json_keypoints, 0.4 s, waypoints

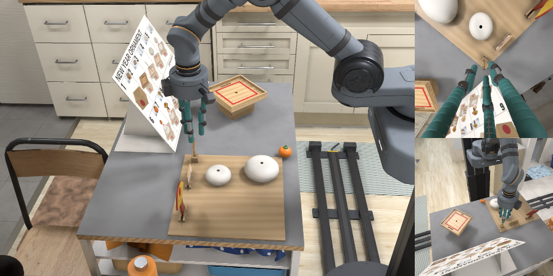R 619 -55 113, 1 0 -100, 9 100 0, 34. Camera 437 951 892, 11 -78 -62, -99 -10 -5
{"arm": {"points": [618.6, -54.9, 233.3, 617.1, -81.6, 113.3, 621.8, -28.3, 113.3]}}

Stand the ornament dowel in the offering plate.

{"arm": {"points": [618.2, -54.6, 202.8, 617.6, -72.8, 82.7, 620.7, -36.3, 82.8]}}
